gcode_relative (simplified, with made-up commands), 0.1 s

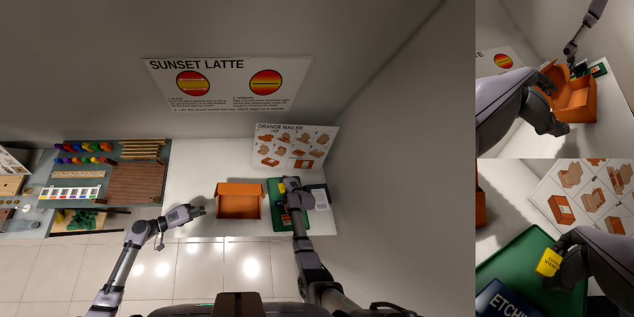R 400 -273 22, 0 0 -100, 99 16 0, 53, tips 14 13 125, 24 81 126, 5 81 125, -11 40 62, -27 38 56. L 250 190 163, 17 -48 -86, -40 76 -51, 70, tips 15 -4 125, 24 -89 126, 5 -89 126, -11 -40 66, -27 -38 60. Base. Camera 216 -1 976, 36 -1 -93, -2 -100 0

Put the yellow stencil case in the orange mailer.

T1 G91 G1 X-5.3 Y-4.0 Z18.1 A0.0 B0.0 C-1.8 S38.2
T1 M100 (ring) 0.0 0.1 -1.0
T2 G91 G1 X0.0 Y0.0 Z0.0 A0.0 B0.0 C0.0 S69.5
